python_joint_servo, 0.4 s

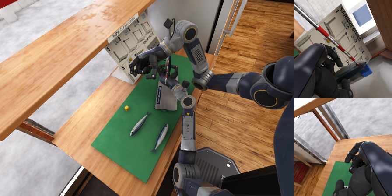R joints 22 60 -20 100 69 -93 65, 503 -51 297, -13 88 -46, 99 8 -13, 25, tips 16 19 107, 16 75 108, 7 43 74, -10 40 66, -21 39 59. L joints -36 34 -29 77 -59 -35 162, 499 -285 169, 35 -93 11, -93 -36 -1, 17, tips 17 -25 106, 17 -69 109, 6 -45 63, -10 -43 56, -22 -42 51. Torso joints 465. Base. Camera 262 223 695, 36 -43 -83, -85 -51 -10
right.servo_j([0.385, 1.051, -0.341, 1.750, 1.196, -1.627, 1.128])
right.gripper.move(0.025)
right.move_thumb(0.016, 0.019, 0.107)
right.move_index(0.016, 0.075, 0.108)
right.move_middle(0.007, 0.043, 0.074)
right.move_ring(-0.010, 0.040, 0.066)
right.move_little(-0.021, 0.039, 0.059)
left.servo_j([-0.635, 0.596, -0.510, 1.339, -1.025, -0.616, 2.830])
left.gripper.move(0.017)
left.move_thumb(0.017, -0.025, 0.106)
left.move_index(0.017, -0.069, 0.109)
left.move_middle(0.006, -0.045, 0.063)
left.move_ring(-0.010, -0.043, 0.056)
left.move_little(-0.022, -0.042, 0.051)
torso.move(0.465)
base.move(0.000, 0.000, 0.000)

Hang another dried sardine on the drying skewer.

right.gripper.move(0.026)
right.move_thumb(0.017, 0.019, 0.107)
left.gripper.move(0.026)
left.move_thumb(0.016, -0.018, 0.106)
left.move_index(0.016, -0.075, 0.108)
left.move_middle(0.006, -0.044, 0.072)
left.move_ring(-0.010, -0.041, 0.061)
left.move_little(-0.022, -0.040, 0.055)
